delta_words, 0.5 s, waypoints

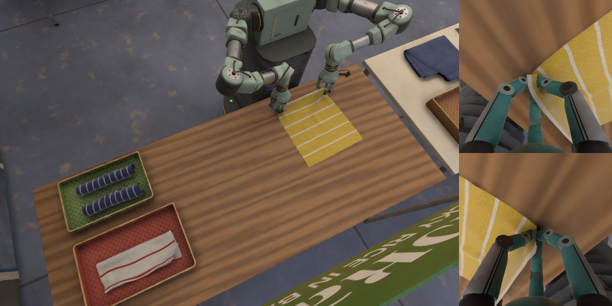R 262 1178 712, 8 98 -19, -40 21 89, 1, tips 0 -9 147, 7 5 146, -5 6 146. L 510 1180 829, 8 98 -19, 40 -21 -89, 0, tips 0 10 147, 6 -5 147, -5 -5 146. Base. Camera 1203, 0 93 37, 100 -1 0

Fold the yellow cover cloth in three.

R left 7 up 22 away 18 tipleft 1 open 32t500483499i515507500m483506500 L left 5 up 22 away 19 tipaway 2 tipleft 1 open 32t500515500i514493500m483493501 B500500500
